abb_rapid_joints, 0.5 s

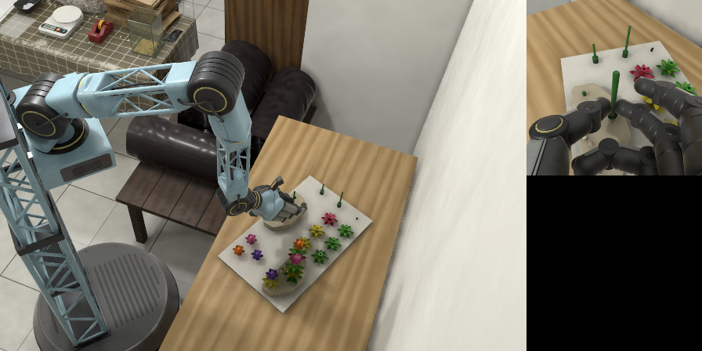R joints 40 63 2 118 -38 -52 87, 669 -312 958, 79 0 -61, 1 -100 1, 2, tips 0 -15 176, 30 32 178, 0 10 178, -30 -25 119. Torso joints 758. Base. Camera 29 -1176 2470, 32 53 -79, 88 -47 4
MoveAbsJ [40.3,62.6,1.8,118.2,-38.2,-51.8,87.4], vmax, fine, tool0;
g_MoveTo 2.1;
Set_thumb [0.0,-15.4,176.0];
Set_index [30.3,32.5,178.3];
Set_middle [0.0,10.0,177.9];
Set_ring [-30.3,-25.4,119.3];
Set_torso [758.3];
Set_base [0.0,0.0,0.0];

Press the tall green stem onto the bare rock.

MoveAbsJ [40.3,64.0,1.7,117.4,-37.9,-52.2,86.9], vmax, fine, tool0;
g_MoveTo 0.2;
Set_thumb [0.0,-13.8,174.8];
Set_index [30.3,32.6,178.6];
Set_middle [0.0,7.0,176.6];
Set_ring [-30.3,-25.3,119.6];
